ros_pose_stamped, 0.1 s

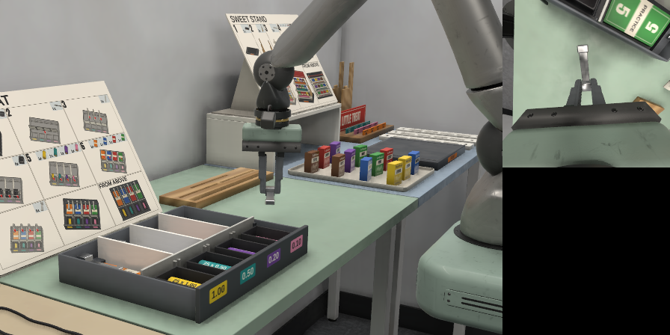R 461 84 83, 0 0 -100, 88 47 0, 17. Base. Camera -153 1224 415, 49 -84 -22, -86 -50 2
pose: {position: {x: 0.4610, y: 0.0838, z: 0.0826}, orientation: {x: 0.512, y: 0.859, z: 0.000, w: 0.001}}
gripper: {position: 0.0170}
base: {forward: 0.0000, left: 0.0000, turn_left: 0.000}

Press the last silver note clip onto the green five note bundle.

pose: {position: {x: 0.4779, y: 0.1036, z: 0.0891}, orientation: {x: 0.444, y: 0.896, z: 0.000, w: 0.001}}
gripper: {position: 0.0000}
